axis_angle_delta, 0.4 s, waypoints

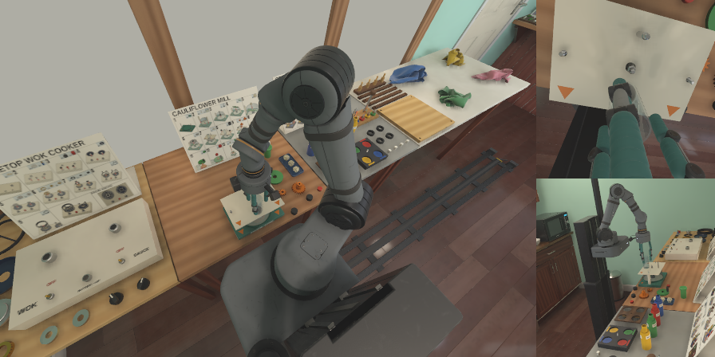R 331 -19 164, 0 0 -100, 82 -57 0, 58. Base. Head -31 55. Camera 1 132 837, 49 -29 -82, -52 -86 0

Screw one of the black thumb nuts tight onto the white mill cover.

position: 0.0 0.0 2.5
base: 0.0 0.0 0.0
head: 0.1 0.0
